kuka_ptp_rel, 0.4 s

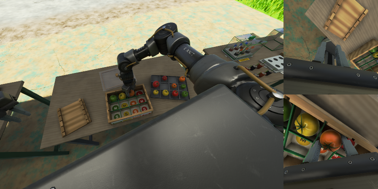R joints 84 15 -115 91 -64 -6 -48, 501 -135 73, 0 0 -100, 56 -83 0, 55. L joints 124 51 -124 117 -74 15 -5, 461 370 307, 0 0 -100, 40 -92 0, 26. Torso joints 848. Base. Head -28 59. Camera 110 -31 707, 45 -23 -86, -46 -89 0

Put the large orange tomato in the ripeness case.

R: PTP_REL {A1 -1.10, A2 -0.42, A3 -0.49, A4 -1.29, A5 0.67, A6 -0.81, A7 -0.75}
R: GRIP(70.5)
L: PTP_REL {A1 -0.07, A2 -0.08, A3 -0.02, A4 -0.21, A5 0.02, A6 0.04, A7 -0.13}
